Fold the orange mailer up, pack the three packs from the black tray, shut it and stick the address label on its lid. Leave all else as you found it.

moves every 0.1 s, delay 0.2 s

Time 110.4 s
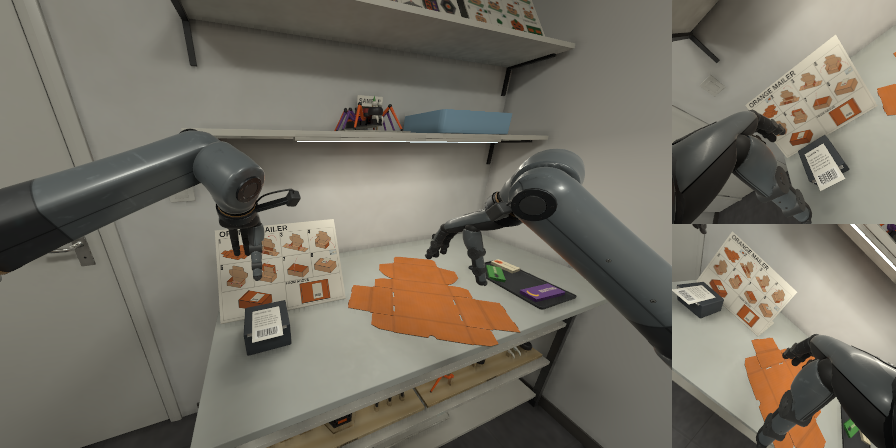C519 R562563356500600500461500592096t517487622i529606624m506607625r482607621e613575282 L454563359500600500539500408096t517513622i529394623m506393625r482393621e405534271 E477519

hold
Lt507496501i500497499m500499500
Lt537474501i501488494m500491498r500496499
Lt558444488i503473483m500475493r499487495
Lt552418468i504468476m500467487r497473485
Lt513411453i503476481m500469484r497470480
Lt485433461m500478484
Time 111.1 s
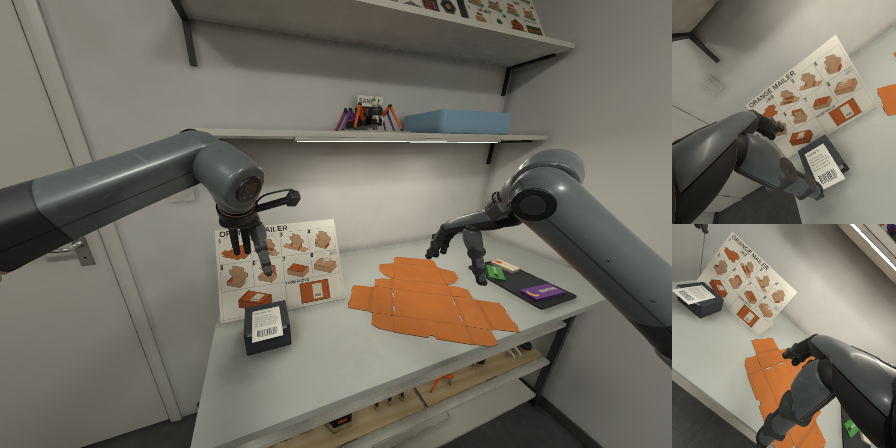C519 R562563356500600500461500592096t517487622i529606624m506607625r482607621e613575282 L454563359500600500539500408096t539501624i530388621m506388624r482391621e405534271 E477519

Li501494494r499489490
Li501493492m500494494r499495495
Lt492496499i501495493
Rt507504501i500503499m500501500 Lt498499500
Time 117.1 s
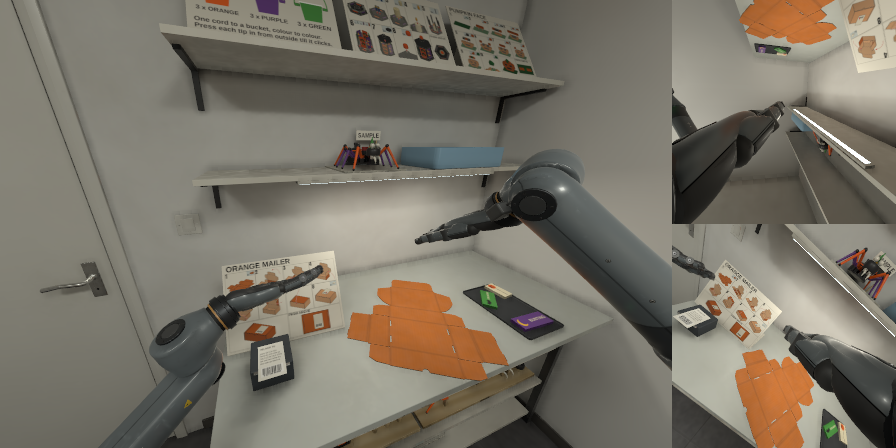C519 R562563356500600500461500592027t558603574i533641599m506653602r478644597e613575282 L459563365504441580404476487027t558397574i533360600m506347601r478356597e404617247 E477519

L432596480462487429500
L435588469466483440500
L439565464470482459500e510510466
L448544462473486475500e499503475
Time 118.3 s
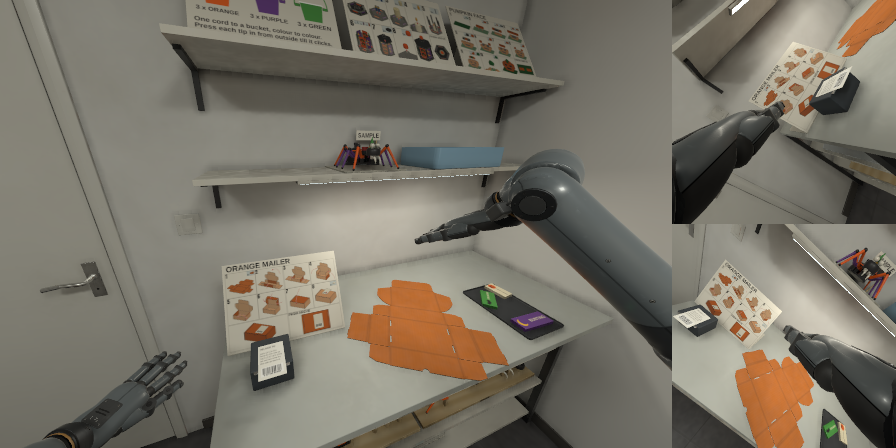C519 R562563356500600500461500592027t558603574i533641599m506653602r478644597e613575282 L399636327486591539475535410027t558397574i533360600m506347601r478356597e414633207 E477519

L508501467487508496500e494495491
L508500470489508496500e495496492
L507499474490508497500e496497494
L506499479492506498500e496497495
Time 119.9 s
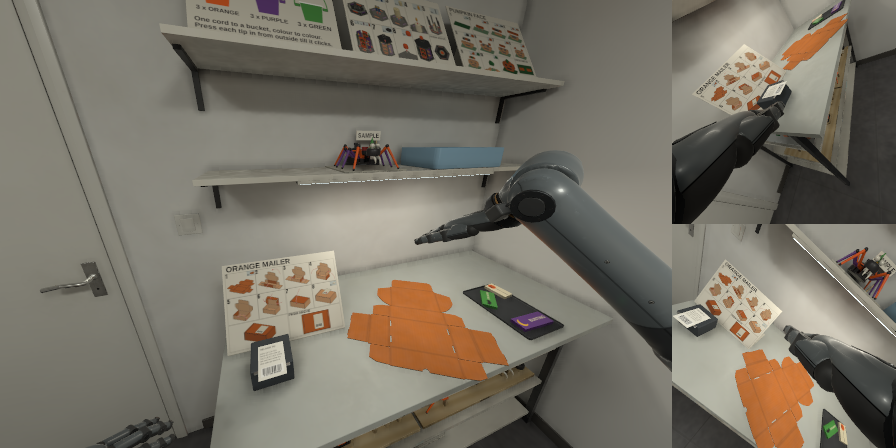C519 R562564357500600500461500592028t558603574i533641599m506653602r478644597e613575282 L407638298502600505455505411027t558397574i533360600m506347601r478356597e410629197 E477519

R495557507496490499500e492538496
R488568505496486498500e488542495
R478574500496483499500i500502497e483547494
R466576494497480500500e477550493
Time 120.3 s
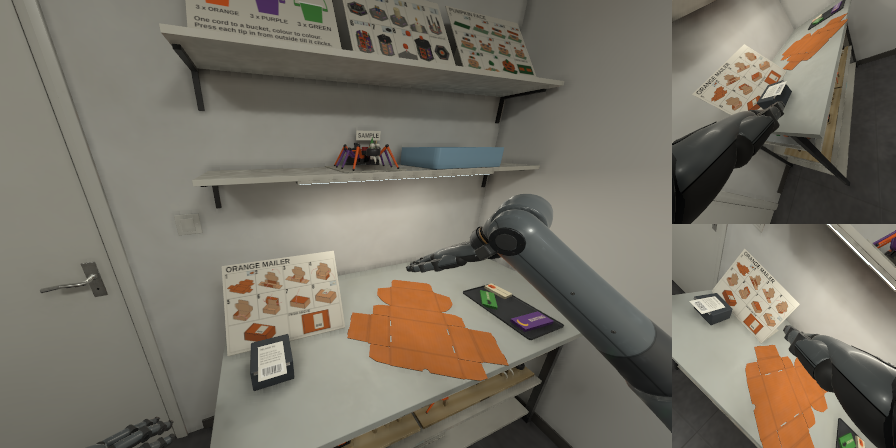C519 R561582359502600495452505587028t558603574i533641599m506653602r478644597e611587281 L407638298502600505455505411027t558397574i533360600m506347601r478356597e410629197 E477519

R455573488499477501500e472550491
R446566483501476502500e468547489
R440555479503477504500e465542488
R439542476504478505500e465536488
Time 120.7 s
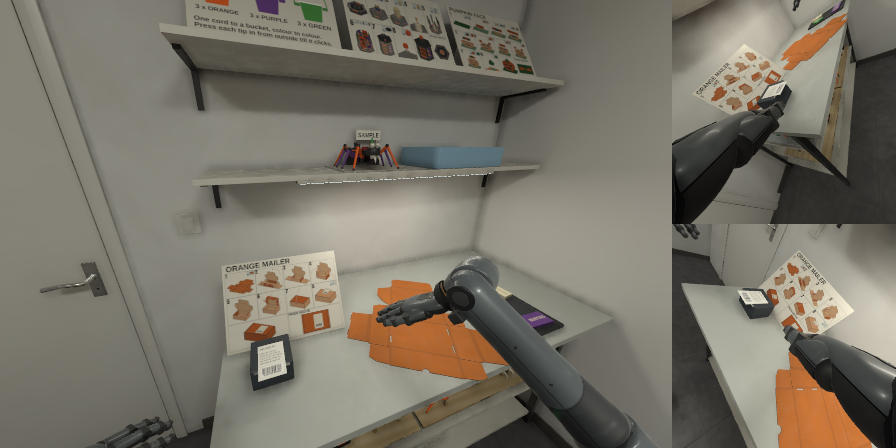C519 R544619355504600492425509565027t558603574i533641599m506653602r478644597e601608278 L407638298502600505455505411027t558397574i533360600m506347601r478356597e409629197 E477519

R443530475504480506500e468529489
R451520478505483506500e473522490
R463512483504488505500e479516493 Li500500499
R477506489502493503500e486509496
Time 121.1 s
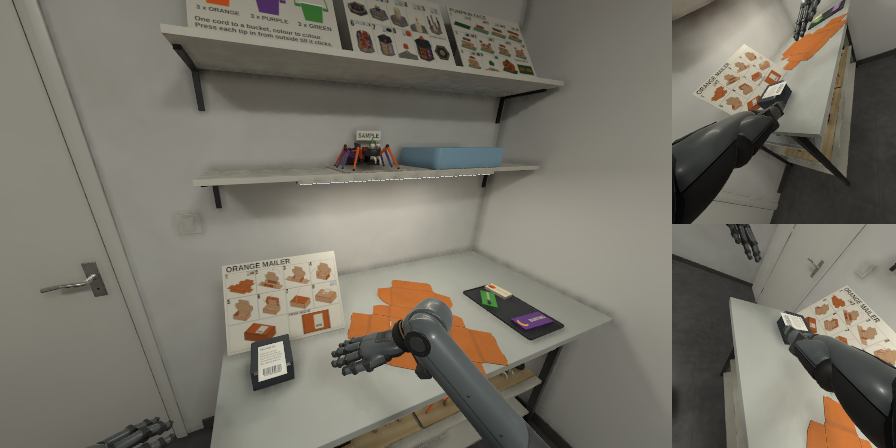C519 R518636346499600498407499538027t558603574i533641599m506653602r478644597e586624273 L407638298502600505455505411027t558397574i533360600m506347601r478356597e410629197 E477519

R490502496501497501500e493504498
R498500499 Li501496495
hold
R501500500500500501500
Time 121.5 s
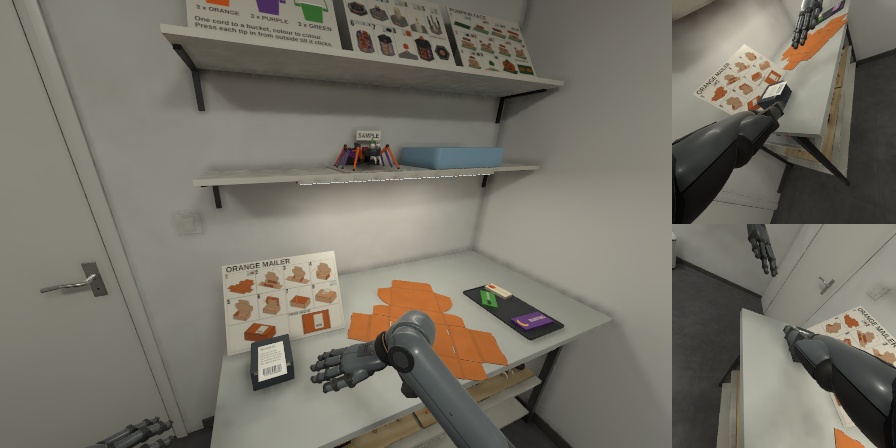C519 R509638342496600501404495529027t558603574i533641599m506653602r478644597e580629271 L407638298502600505455505411026t558397574i533362602m506347601r478356597e410629197 E477519

R500500500
B499500497
B498500491
B496500483
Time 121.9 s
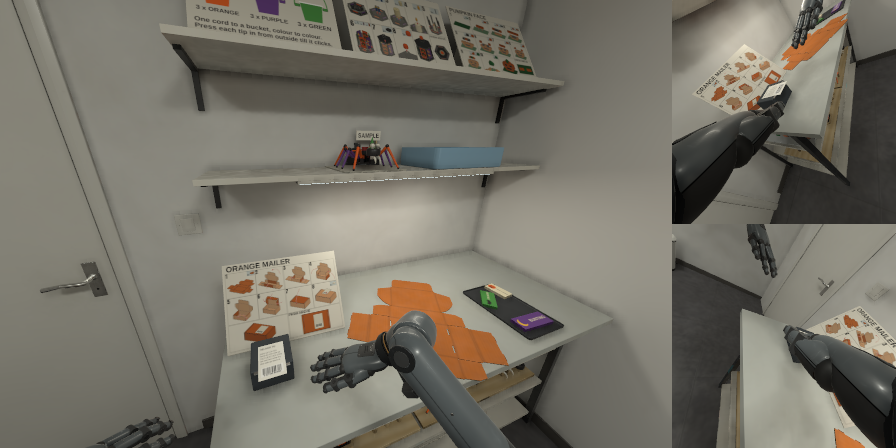C519 R509638342495600501404495529027t558603574i533641599m506653602r478644597e579629271 L407638298502600505455505411027t558397574i533360601m506347601r478356597e410629197 E477519

B493500474
R502500500 L501499500 B491500467
B489500460
L501499500 B488501453
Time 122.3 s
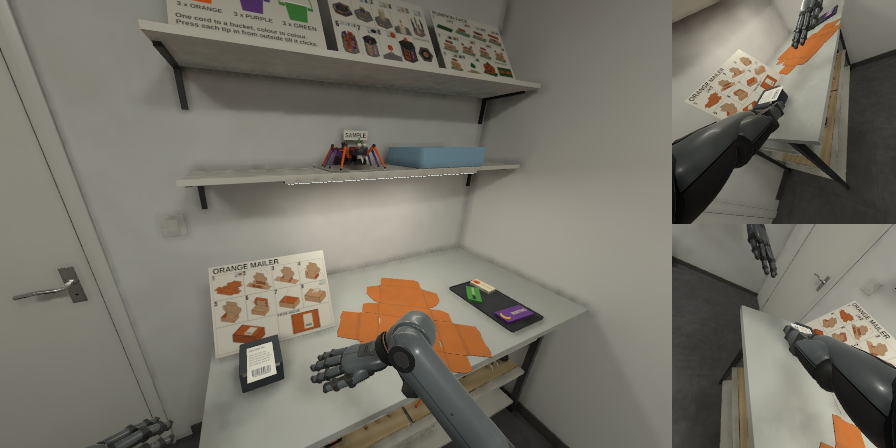C519 R509638342495600501404495529027t558603574i533641599m506653602r478644597e580629271 L407639298502600505455505411027t558397574i533360601m506347601r478356597e410629197 E477519

B486501446
R501499499 L501500501 B484501441
R501499499 B483501437
B482501432
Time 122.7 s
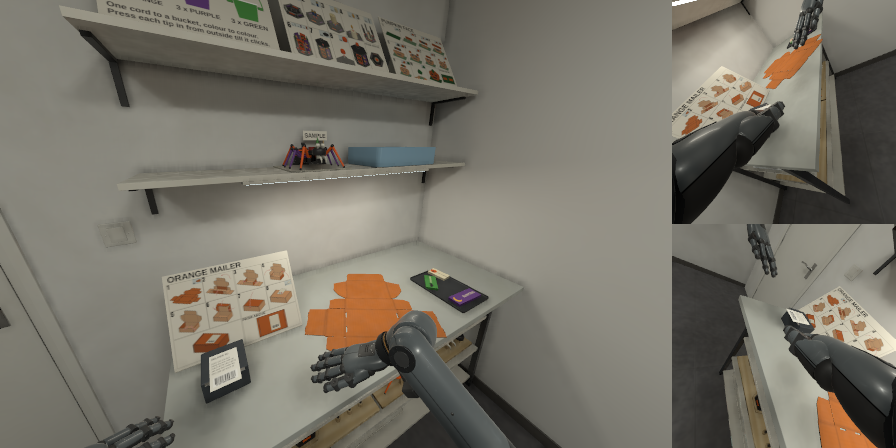C519 R509638342495600501404495529027t558603574i533641599m506653602r478644597e578629273 L407638298502600505455505411027t558397574i533360600m506347601r478356597e410629196 E477519

B480501427
R500500500 B479502423
B479502420
B478502420
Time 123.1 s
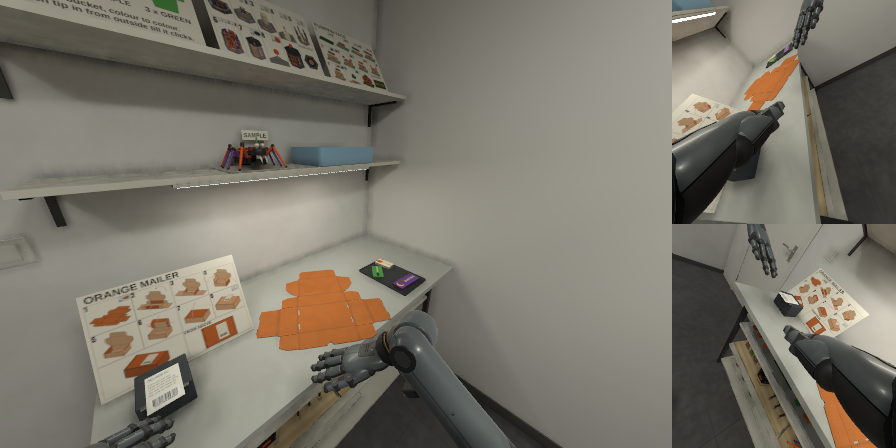C519 R509638342495600501404495529027t558603574i533641599m506653602r478644597e580629270 L407638298502600505455505411027t558397574i533360600m506347601r478356597e410629197 E477519

B478502420
B478502419
B478502419
B478502420
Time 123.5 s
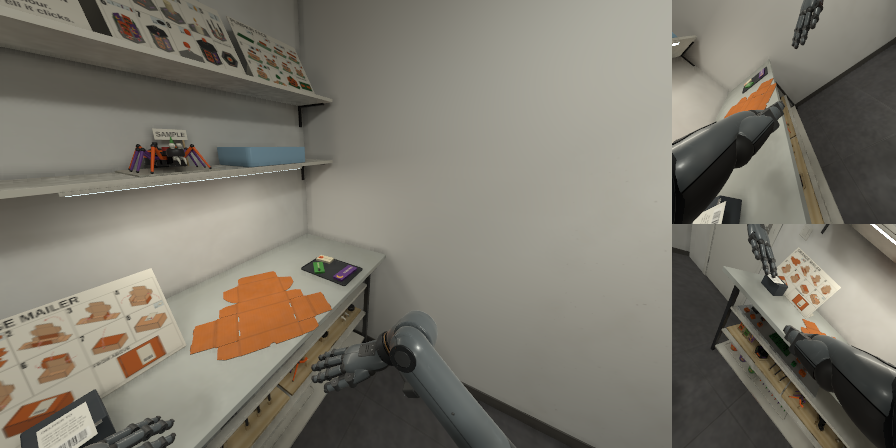C519 R509638342495600501404494529027t558603574i533641599m506653602r478644597e579629271 L407638298502600505455505411027t558397574i533360600m506347601r478356597e409629197 E477519

B479502422
B480502425
B481502429
B482502433
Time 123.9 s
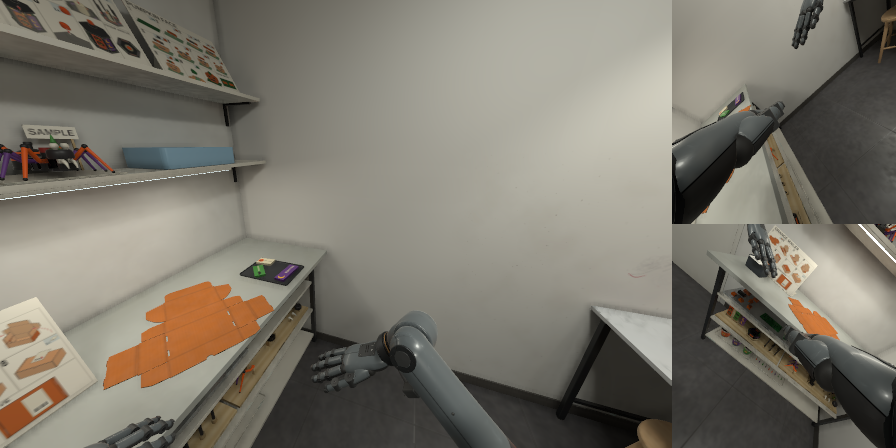C519 R509638342495600501404494529027t558603574i533641599m506653602r478644597e577629274 L407638298502600505455505411027t558397574i533360600m506347601r478356597e409629196 E476519

B483501438
B484501443
B486501448
B488501454
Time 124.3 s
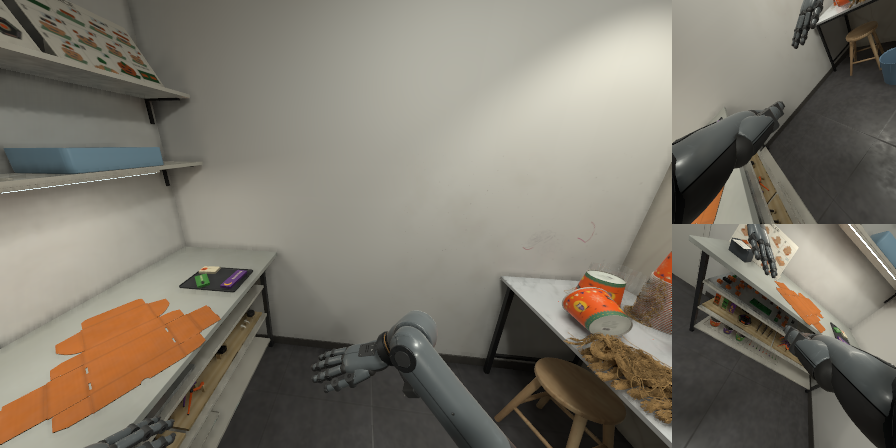C519 R509638342495600501404494529027t558603574i533641599m506653602r478644597e578629273 L407638298502600505455505411027t558397574i533360600m506347601r478356597e409629196 E476519

R499500500 L499500500 B490501461
B491501468
B493501475
R499500500 L499500499 B496501484
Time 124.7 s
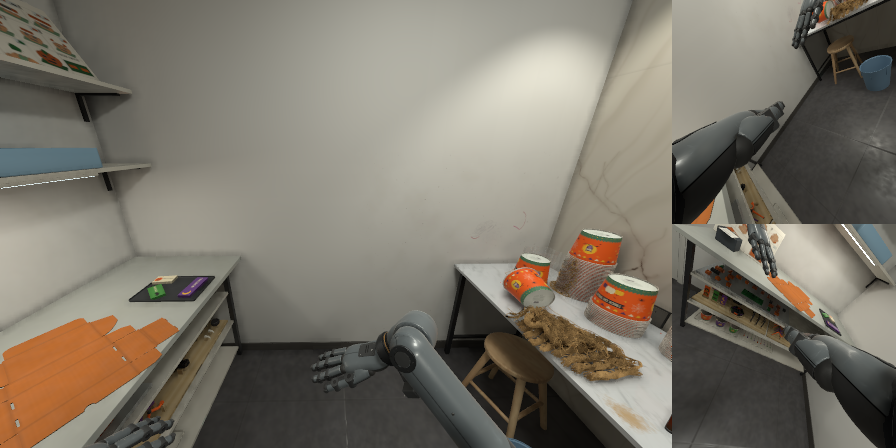C519 R509638342495600501404494529027t558603574i533641599m506653602r478644597e579629272 L407638298502600505455505411027t558397574i533360600m506347601r478356597e409629197 E476519

B498501492
L499501500 B501501497
B506501498
B512501497
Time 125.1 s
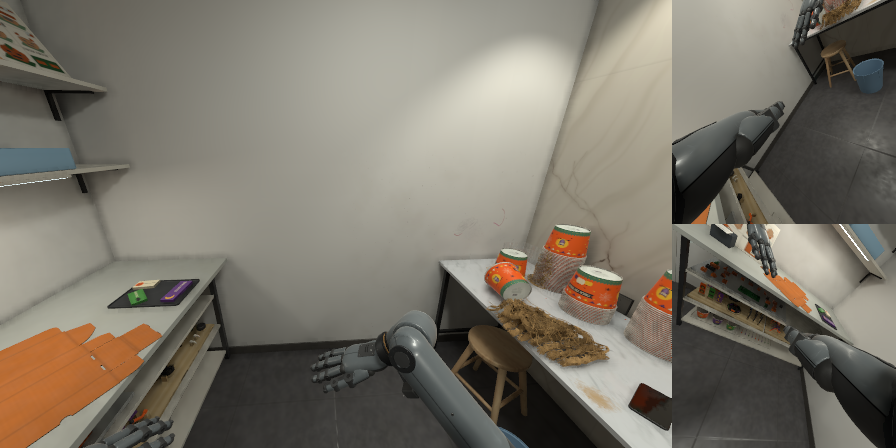C519 R509638342494600501404494529027t558603574i533641599m506653602r478644597e579629271 L406638298502600505455505411027t558397574i533360600m506347601r478356597e409629198 E476519

B519501496
R499501502 B525500494
B531500491
B537500489
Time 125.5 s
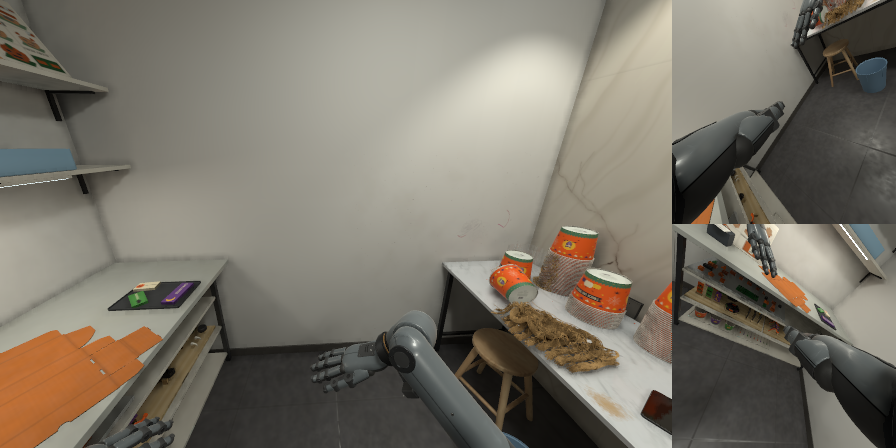C519 R509638342495600502404494529027t558603574i533641599m506653602r478644597e579629272 L406638298502600505455505411027t558397574i533360600m506347601r478356597e409629198 E476519

B542500490
B547499489
B552499488
B556499489
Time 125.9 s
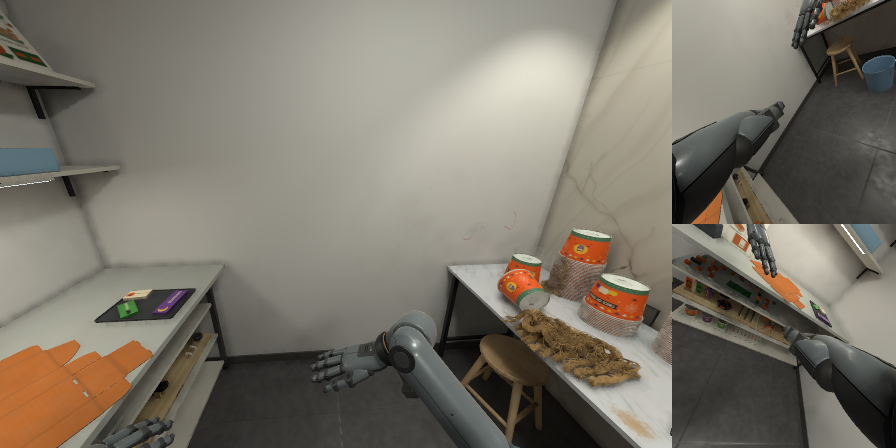C519 R509638342495600502404494529027t558603574i533641599m506653602r478644597e580629269 L407638298502600505455505411027t558397574i533360600m506347601r478356597e410629195 E477519

B560499490
B563499490
B566498490
B568498490
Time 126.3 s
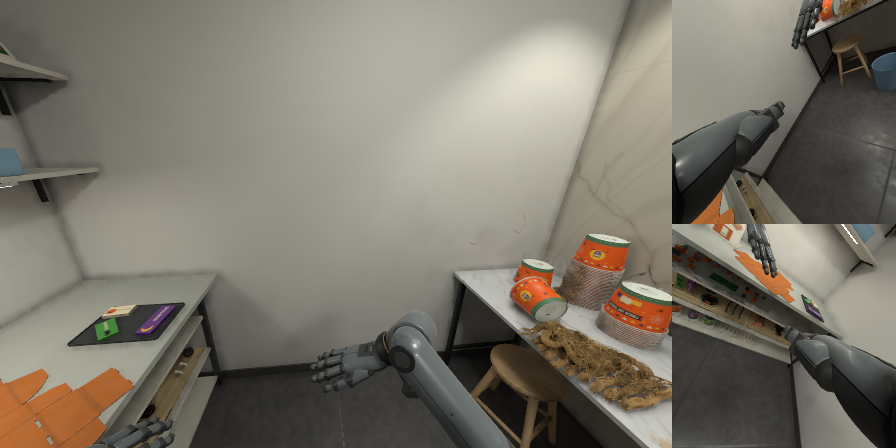C519 R509638342495600502404494529028t558603574i533641599m506653602r478644597e581629268 L407638298502600505455505411027t558397574i533360600m506347601r478356597e411629194 E477519

B570498492
B572499494
Li500500499 B572499494
B572499493
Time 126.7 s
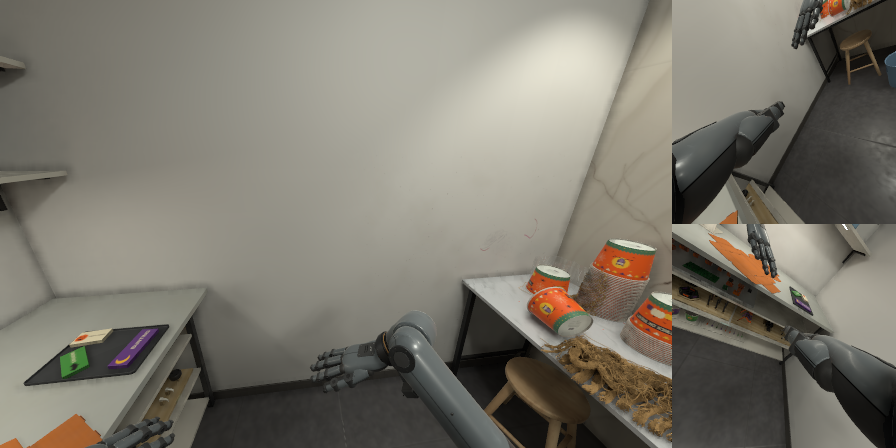C519 R509638342495600501404494529028t558603574i533641599m506653602r478644597e581629267 L407638298502600505455505411027t558397574i533360600m506347601r478356597e411629193 E477519

B571498492
Li501496495 B570499493
B569499495
B567499496
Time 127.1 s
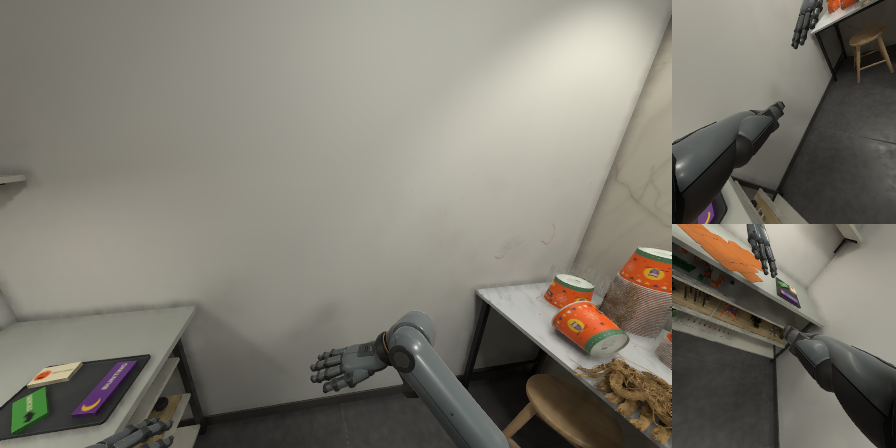C519 R509638342495600501404495529028t558603574i533641599m506653602r478644597e581629268 L407638298502600505455505411026t558397574i533362602m506347601r478356597e411629193 E477519

B563499494
B560499495
B556499495
B552499496
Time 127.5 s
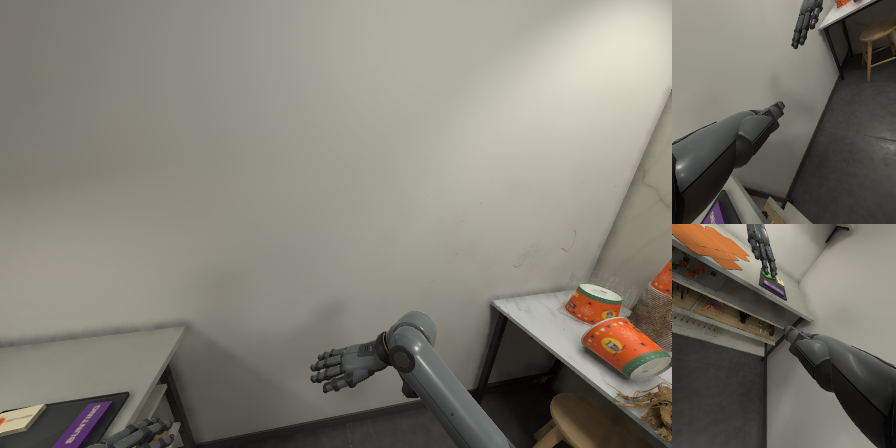C519 R509639342495600501404495529028t558603574i533641599m506653602r478644597e581629268 L407639298502600504455505411027t558397574i533360601m506347601r478356597e411629194 E477519

B547499497
Ri500501498 B542500497
B537500498
Ri500502497 B532500498
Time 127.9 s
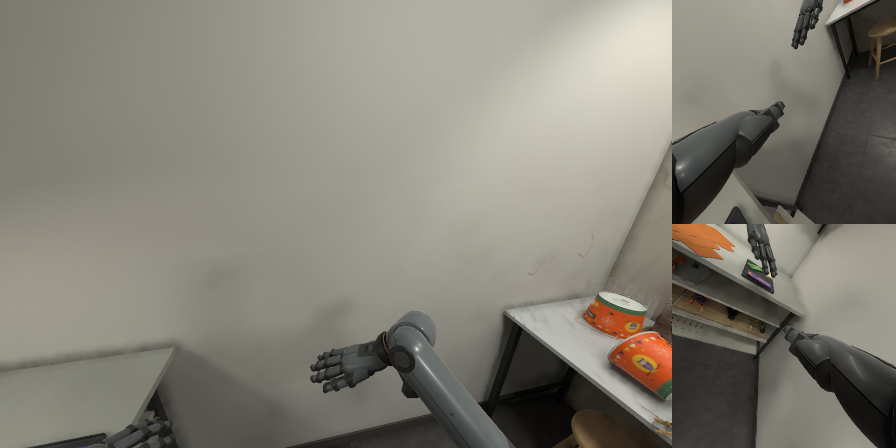C519 R509639342495600501404495529028t558603574i533641598m506653602r478644597e581629268 L407639298502600504455505411027t558397574i533360601m506347601r478356597e411629194 E477519

Ri500503497 B525500497
B519500498
Ri500503497 B513500498
Ri500502497 B506500498
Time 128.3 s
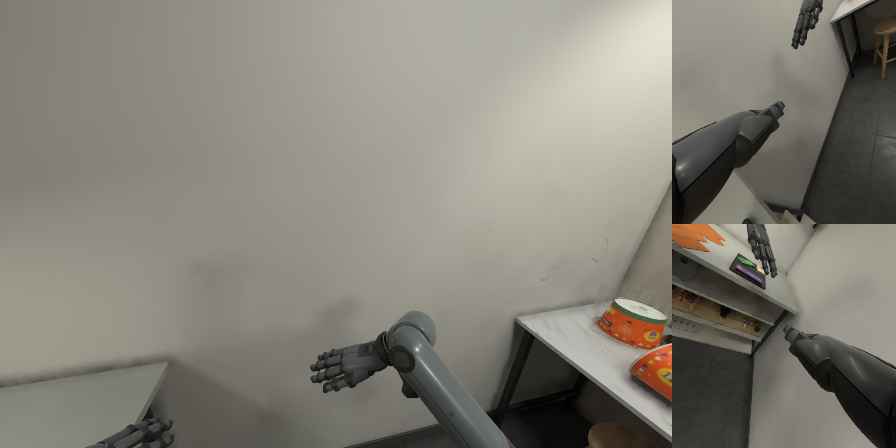C519 R509639342495600501404495529028t558603574i533642598m506653602r478644597e580629269 L407639298502600504455505411027t558397574i533360600m506347601r478356597e410629196 E477519

B501500501
B499500507
Ri500501498 B498500515
Ri500501498 B497500524
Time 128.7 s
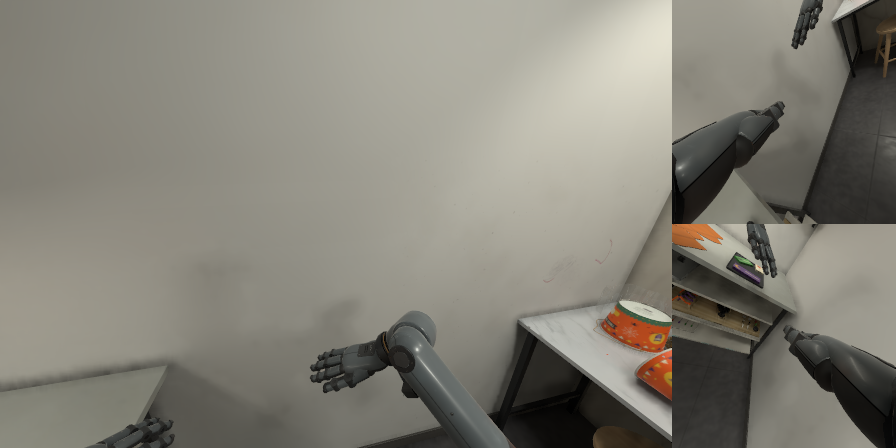C519 R509638342495600501404495529028t558603574i533642598m506653602r478644597e580629271 L407638298502600505455505411027t558397574i533360600m506347601r478356597e409629197 E477519

Ri500501498 L499500500 B496500532
Ri500502497 L499500499 B496499539
R499499499 B495499545
B494499551
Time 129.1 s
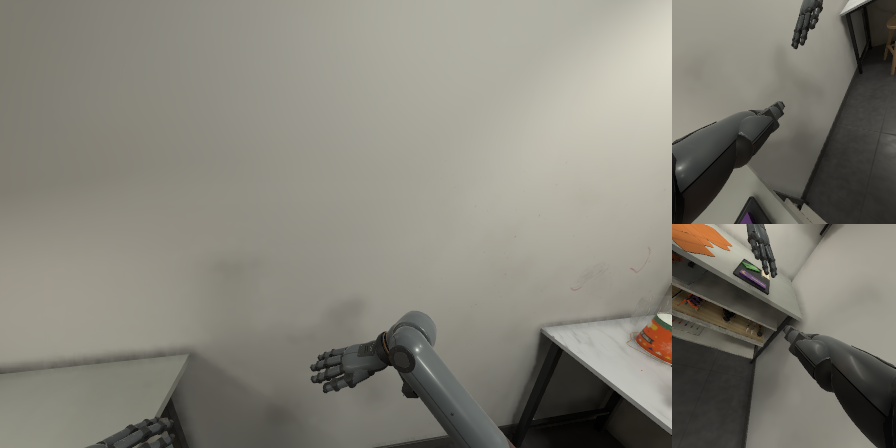C519 R509638342495600501404494529027t558603574i533640600m506653602r478644597e580629270 L407638298502600504455505411027t558397574i533360600m506347601r478356597e409629199 E477519

B493499557
B493499563
L499500499 B493499567
R499500500 B492499571
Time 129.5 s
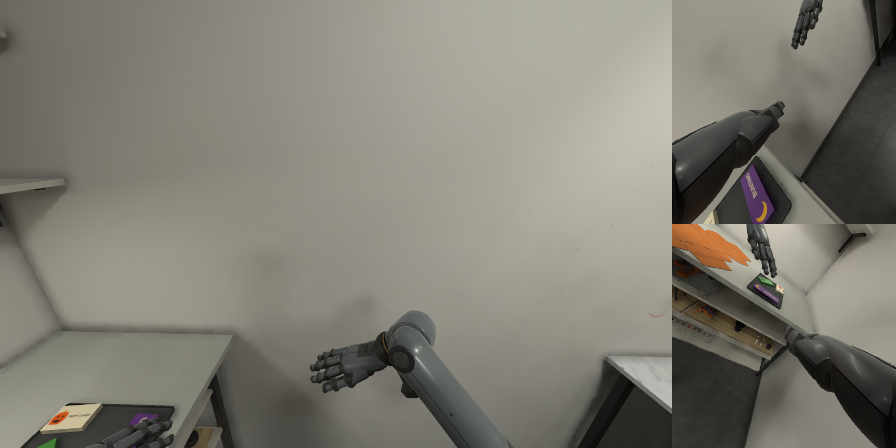C519 R509638342495600501404494529027t558603574i533640600m506653602r478644597e581629269 L406638298502600505455505411027t558397574i533360600m506347601r478356597e409629200 E477519

B491499575
B491499578
B492499579
B491499580
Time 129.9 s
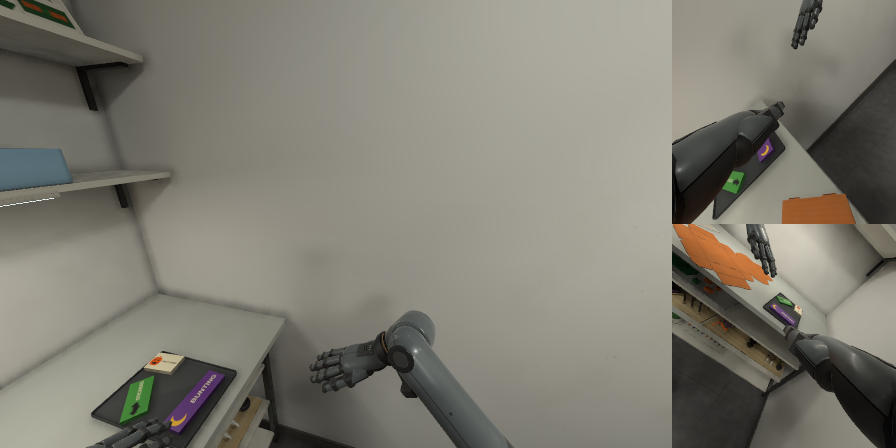C519 R508638342495600501404495529027t558603574i533640600m506653602r478644597e581629269 L406638298502600505455505411027t558397574i533360600m506347601r478356597e409629200 E477519

B491499582
L501499499 B491499582
B491499580
B491499578
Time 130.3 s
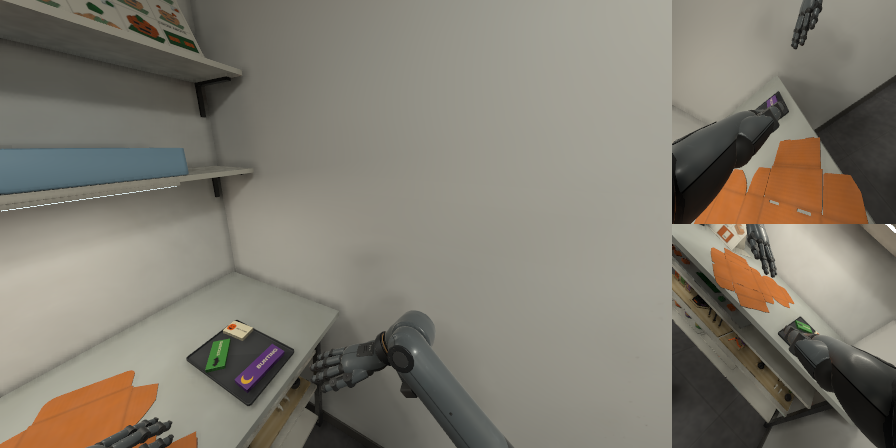C519 R508638342495600501404495529027t558603574i533640600m506653602r478644597e581629269 L406638298502600505455505411027t558397574i533360600m506347601r478356597e409629200 E477519

L500500500 B492499576
B493499573
B493499569
B493499565
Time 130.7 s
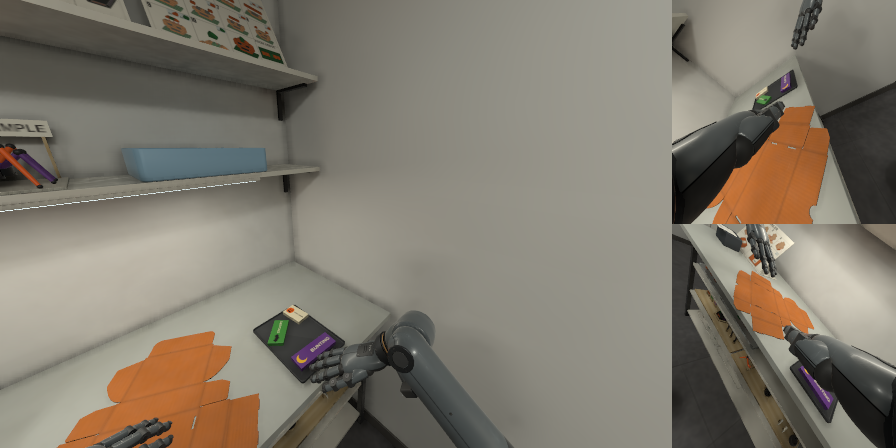C519 R508638342495600501404495529027t558603574i533640600m506653602r478644597e581629269 L406638297502600505455505411027t558397574i533360600m506347601r478356597e409629200 E477519

B493499560
L501499500 B494499554
R501500500 B495499548
L501500501 B496499541
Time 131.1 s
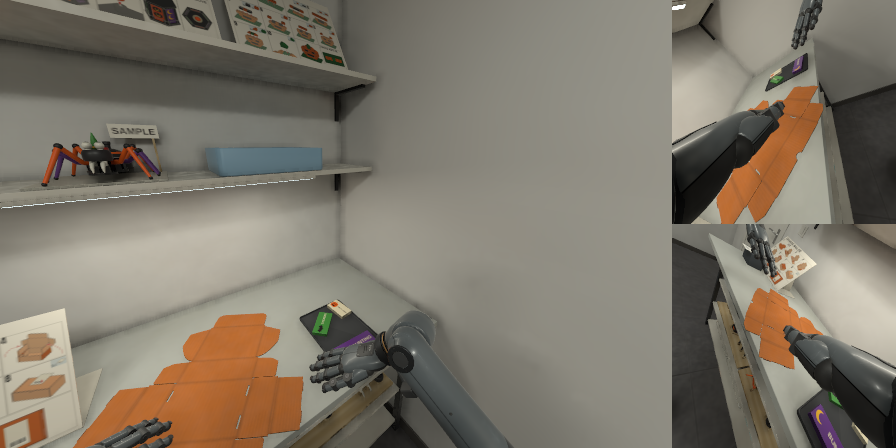C519 R508638342495600501404495529027t558603574i533640600m506653602r478644597e580629270 L406638297502600505455505411027t558397574i533360600m506347601r478356597e409629199 E477519

B496499534
R501500500 B497499527
B498499520
B499499512
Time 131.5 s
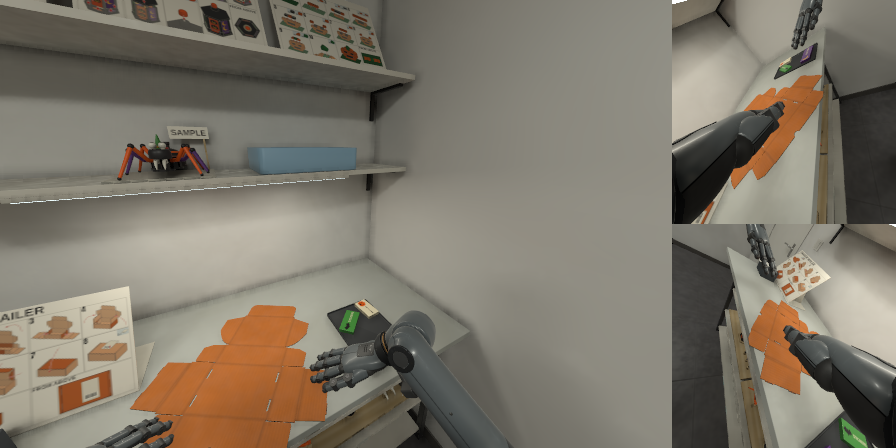C519 R509638342495600501404495529027t558603574i533640600m506653602r478644597e580629271 L406638298502600505455505411027t558397574i533360600m506347601r478356597e410629197 E477519

R501500500 L501500502
hold
hold
hold
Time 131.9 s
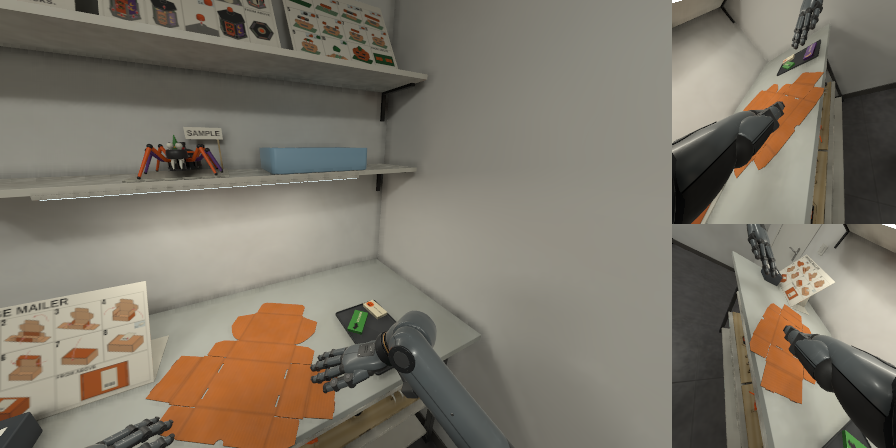C519 R509638342495600501404495529027t558603574i533640600m506653602r478644597e580629271 L407638298502600505455505411027t558397574i533360600m506347601r478356597e410629197 E477519

B500500500
E507510
Li500500499 E526536
E549568
E568594
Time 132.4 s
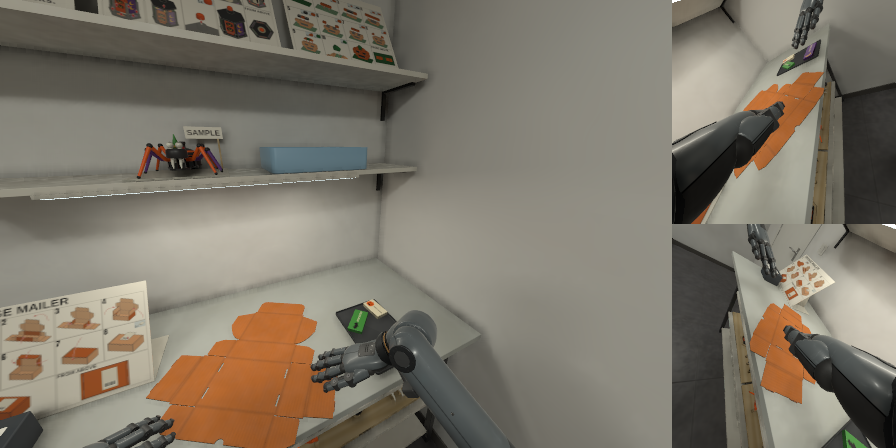C520 R510638342495600501405495529027t558603574i533641600m506653602r478644597e580629270 L407638299502600505455505411027t558397574i533360600m506347601r478356597e409629198 E477520

Li501496495 E574603
E566592
E544562
hold
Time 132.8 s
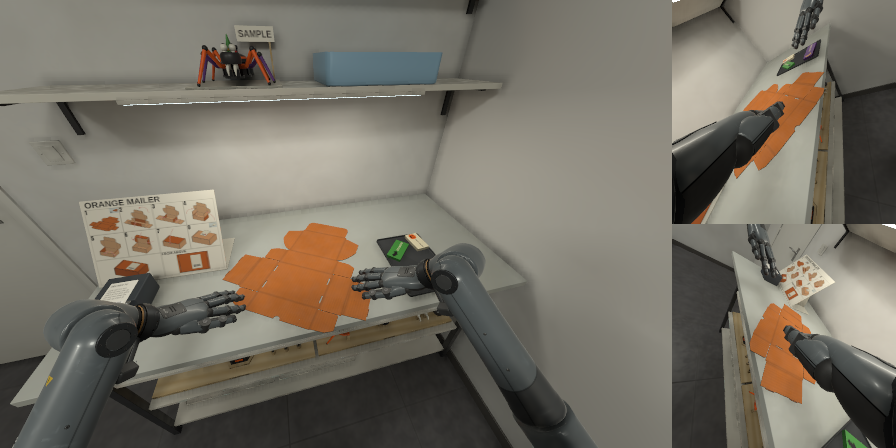C539 R538630336495600503415494552027t558603574i533641599m506653602r478644597e588621249 L427630320503600504434505425026t558397574i533362602m506347601r478356597e405621222 E491540

hold
hold
hold
hold
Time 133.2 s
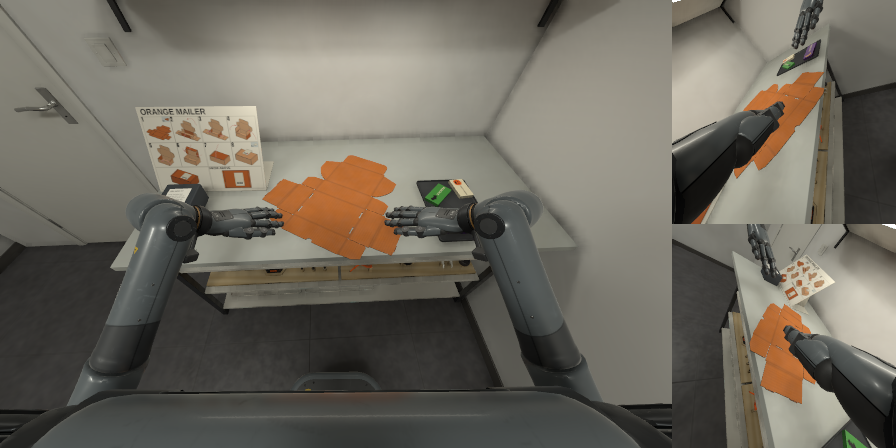C552 R553626331496600503424494564027t558603574i533641599m506653602r478644597e590617237 L442626331504600503424505436027t558397574i533360601m506347601r478356597e405617237 E500552

hold
R496502505498505499500 L498501521500499500500
R493504509497510497500 L496501543500498500500
R491508513496511497500 L496504552500497500500
R490510513496511497500 L497506551500497500500
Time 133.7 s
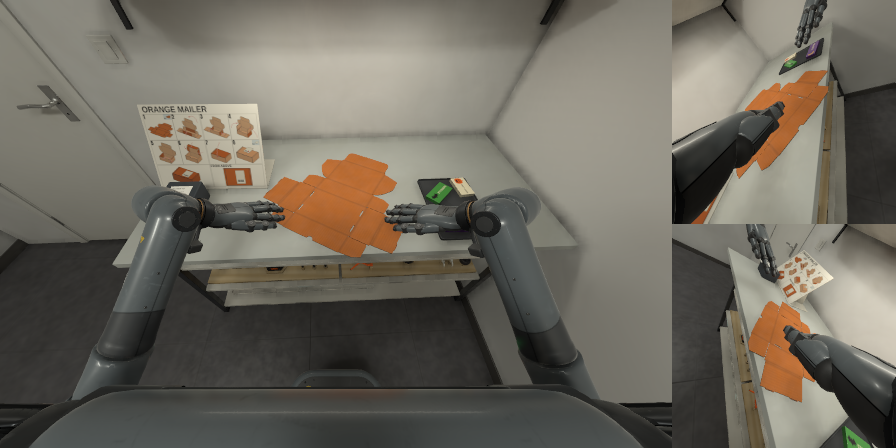C552 R552626332497600502427497569027t558603574i533641599m506653602r478644597e589617239 L442626338504600504424505435027t558397574i533360601m506347601r478356597e404617242 E500552

R491511511496511497500 L498507549500497500500
R491512511496511497500 L499509547500497500500
R491515511496511497500 L500513547501497501500e514492536
R490516513496512497500 L501516548501496501500
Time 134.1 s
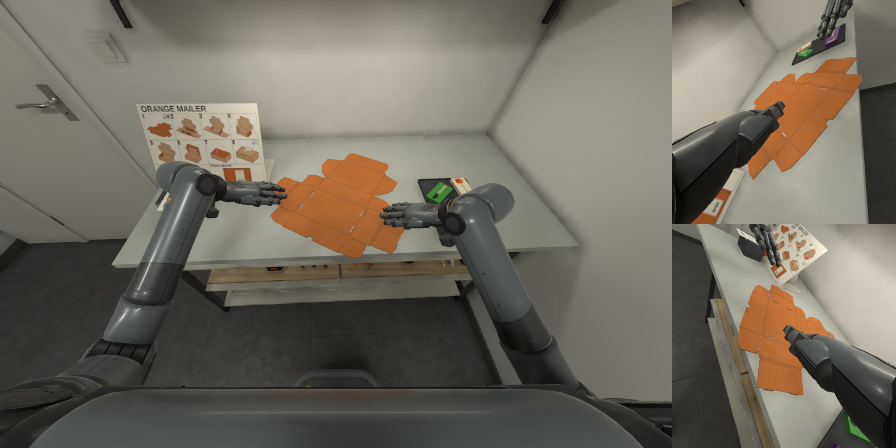C552 R549631337501600495440505580027t558603574i533641599m506653602r478644597e587618243 L440629359504600502427504432027t558397574i533360600m506347601r478356597e406613260 E500552

R490517513497512497500 L503520544501496500500
R490519513497511497500 L505522540501496500500
R490520513497510497500 L506525534501496501500
R492521514497509498500 L508526529501496501500
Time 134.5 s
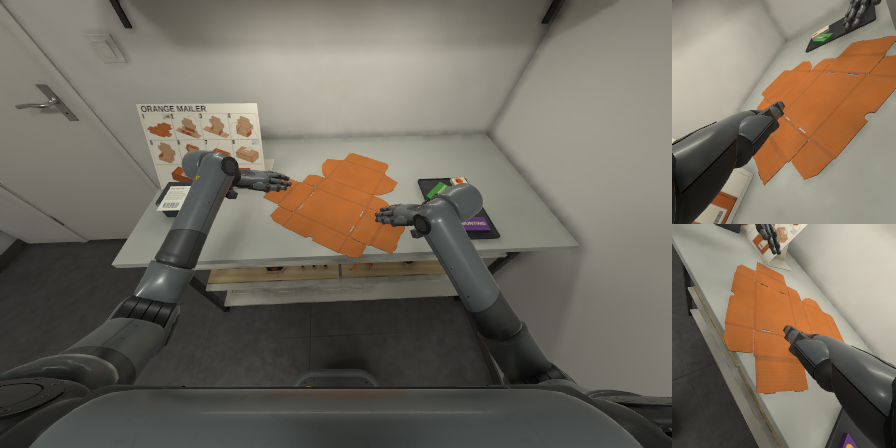C552 R544639342505599488456513589027t558603574i533641599m506653602r478644597e583619249 L441637379503600502431504428027t558397574i533360600m506347601r478356597e412609275 E500552

R496525515498505499500 L510529523501496500500
R499529515 L512532518501497501500
R500524509 L513534512
R501517502501500500500 L512534507
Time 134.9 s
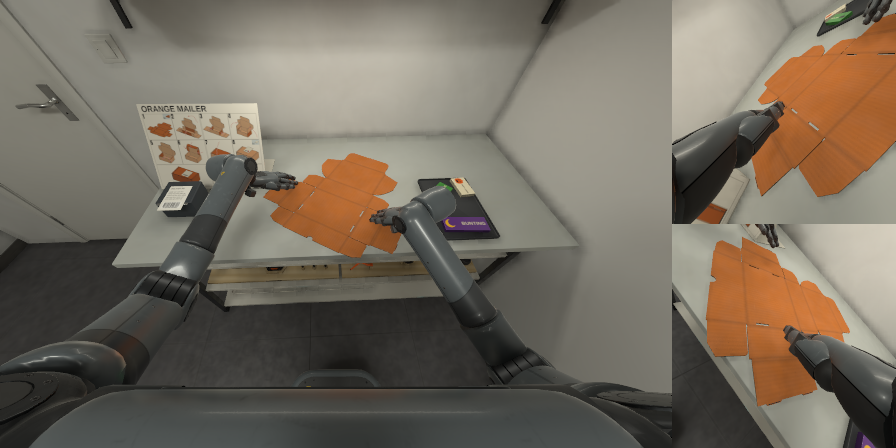C552 R542649349506598483466518592027t558603574i533641599m506653602r478644597e578620254 L445649392503600502436503424027t558397574i533360600m506347601r478356597e420605285 E500552

R502513496 L506529501
R502511493 L500521497
R502507494 L498511496
Rm500499501 L499508497i500498497m500500501
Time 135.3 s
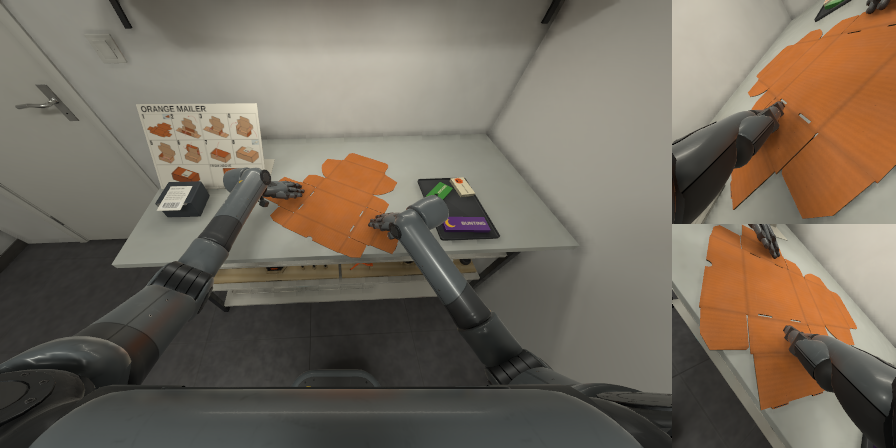C552 R542657349506598484466517592028t558603574i533641599m506654601r478644597e577620253 L448661395502600503436504423028t558397574i533359599m506346600r478356597e426604289 E500552

Rm500498502 L500506499498500501500m500501502
Li500499498m500502503
R501502500499499500500m500497503 L499505496498499501500i500499497m500504505
R504504497499496500500 L498506482498496501500i500499497
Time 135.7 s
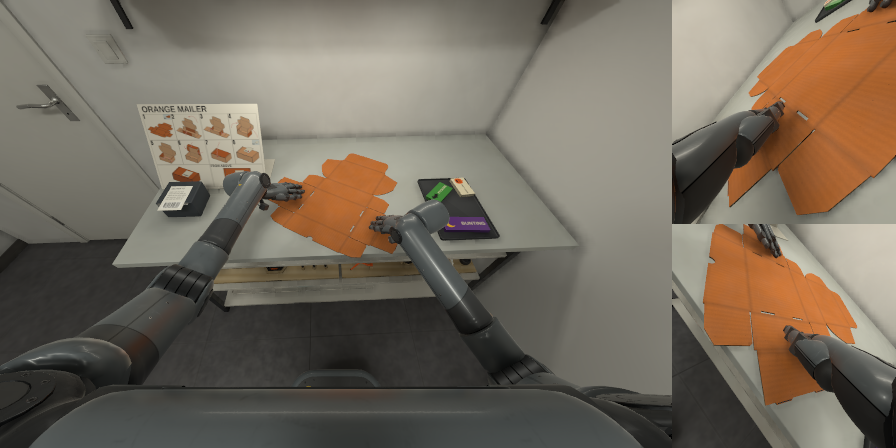C552 R543658348506599485466516592029t558603574i533641599m506655599r478644597e578621252 L448662395503600505436506423030t558397574i533358597m506344598r478356597e426605288 E500552

R508506494499492500500m500496505 L496506467497493502500i500499497m500504506
R509506492499491499500m500496505 L496505458497491502500i500499497m500505506
R510507491498491499500r500501499 L497506456497490501500i500500497m500507508
R510507492497490499500m500494507 L498506457497490501500
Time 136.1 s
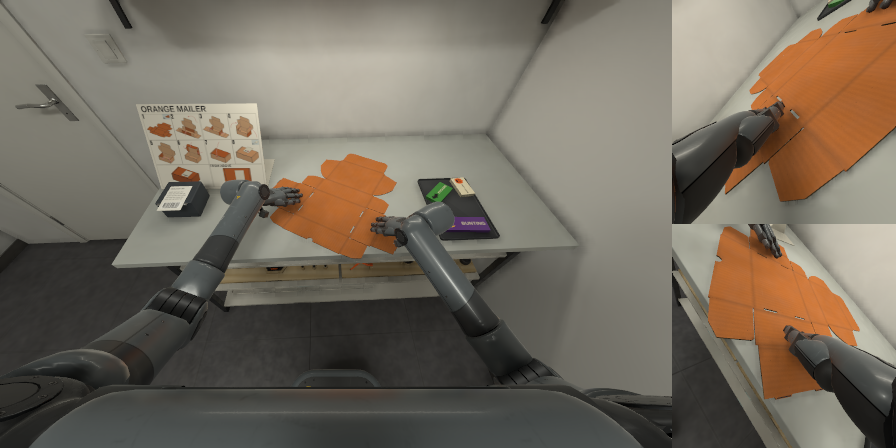C552 R545659347507599486458515590030t558603574i533642598m506657596r478644597e580620250 L447662386503600505442506418030t558397574i533357596m506344598r478355596e423611279 E500552

R510506493497490499500i500501498r500501499 L498505458497491501500i500501498m500507508
R509506493497490499500i500501498r500499500 L499505459497491501500i500500499
R508506492497490499500i500501498m500492509r500499501 L499505458497490501500i500499500m500508509
R507505492496490498500i500501498m500492510r500499500 L500505457496490501500
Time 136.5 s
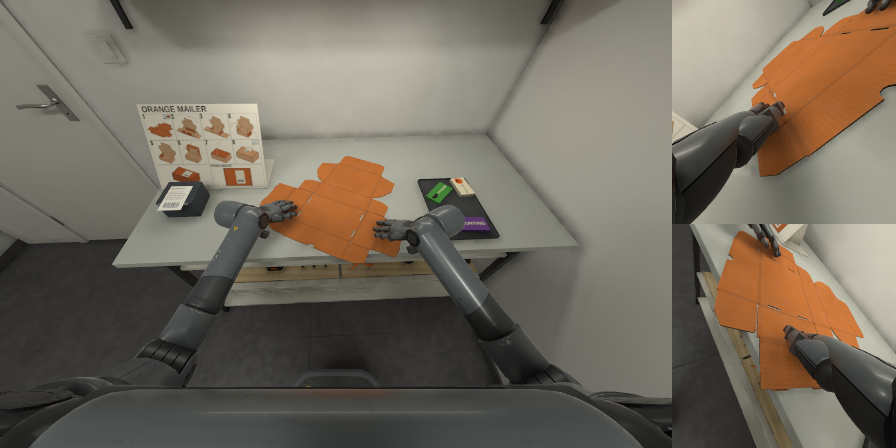C552 R549659345508599489446514583031t558603574i533643597m506657595r478646596e585619248 L447663368503600506455507411030t558397574i533357594m506344598r478355597e421620259 E500552

R507505492496490498500i500501497m500491510r500499501 L501505458496491501500i500500502m500509510
R506505493496490498500i500501497 L501506458497491501500e514505459
R505506494496490498500i500501497m500490512r500499501 L502506458496490501500i500501502m500510511r500501501
R504506494496490498500i500502496 L503505458496490501500e511499460
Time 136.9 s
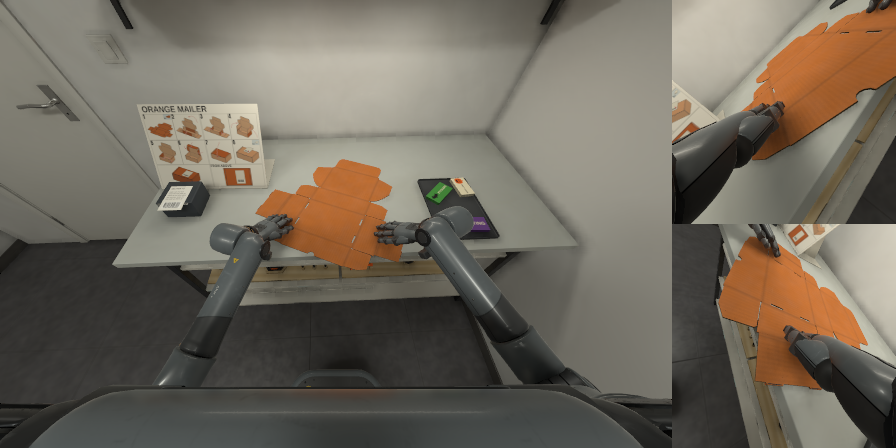C552 R551659342510599490434514574030t558603574i533643597m506657596r478644596e589617247 L447662350502600507468507405030t558397574i533356595m506345599r478355597e423625241 E500552

R503506494496490497500i500502495m500489512 L503506458496490501500m500511511e501495461
R502506494496489497500i500503494m500487514r500499501 L504506458496490500500m500511511e503493461
R501506494496490497500i500503494m500486515 L503506461496491500500e504492464
R501506496496494497500i500499502 L502506475m500511512e500494480
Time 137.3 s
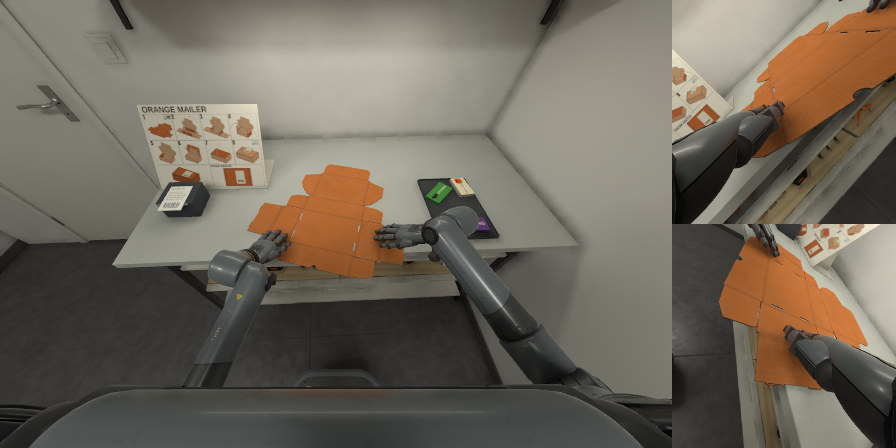C552 R553659340511599492424514564031t558603574i534644595m506656597r478644597e591615247 L448662333501600507483507402030t558397574i533357596m506346599r478356597e427624222 E500552

Ri500498504m500486515r500501500 L501506490495498500500m500511512e498498495
Rm500485515
Ri500498503m500484516 Lm500512512
Rr500500499 L499504498
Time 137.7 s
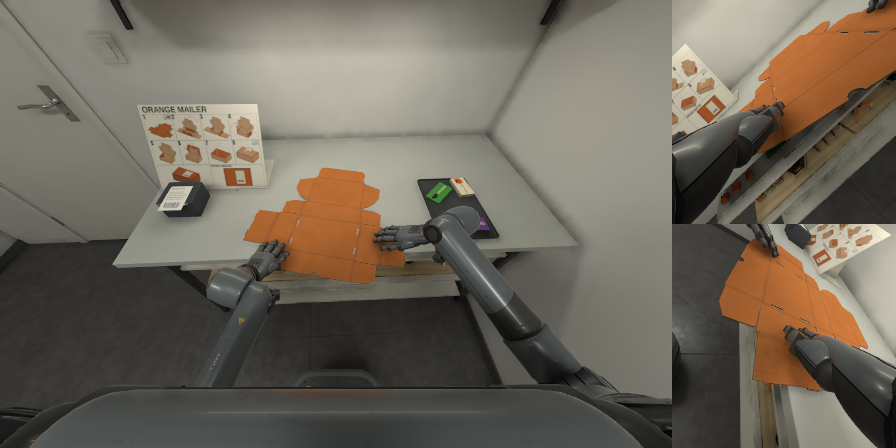C552 R553659340511599493420513559030t558603574i534644595m506655599r478644597e593614247 L449662325501600507490507401030t558397574i533357596m506346600r478356597e428622211 E500552

R498503500m500484515r500499500 L499496500
R496498502m500484515 L498488503496502501500m500512512
R497494501m500485514 L492488504495508502500r500500499
R498493499 L485491504495514502500m500508506
